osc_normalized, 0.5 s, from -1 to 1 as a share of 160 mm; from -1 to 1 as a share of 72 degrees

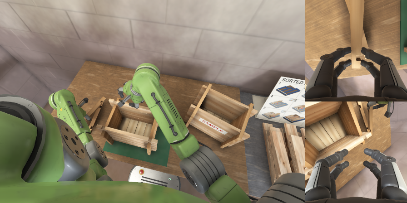R 404 199 287, 19 42 -89, 39 80 46, 38, tips 18 -27 147, 18 27 147, -18 27 147, -18 -27 147. L 312 482 79, 3 9 -100, -34 -94 -9, 19, tips 18 17 146, 18 -18 146, -18 -17 146, -18 18 146. Base. Head 13 60. Camera 96 16 845, 48 11 -87, 22 -97 0

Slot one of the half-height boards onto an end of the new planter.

[0.480, -0.073, 0.152, 0.206, -0.021, 0.480, 0.40, 0.000, 0.000, 0.000, 0.000, 0.000, 0.000, 0.000, 0.000, 0.000, 0.000, 0.000, 0.000, 0.485, -0.166, 0.273, 0.080, -0.056, -0.384, 0.93, 0.000, 0.000, 0.000, 0.000, 0.000, 0.000, 0.000, 0.000, 0.000, 0.000, 0.000, 0.000, 0.000, 0.000, 0.000, 0.000, 0.000]
